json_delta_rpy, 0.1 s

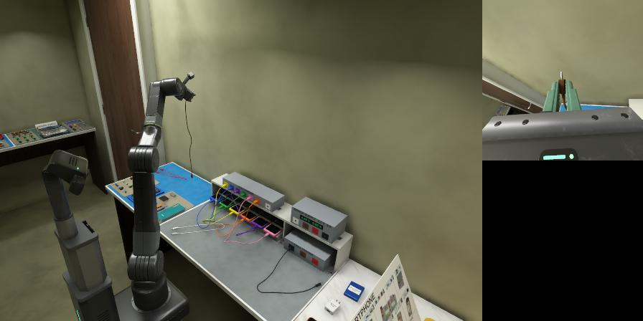R 586 351 664, 78 52 -35, 30 -80 -51, 10. Base. Camera -331 -907 1013, 65 63 -43, 70 -72 1

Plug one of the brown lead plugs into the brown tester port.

{"arm": {"grip": 0.00}}
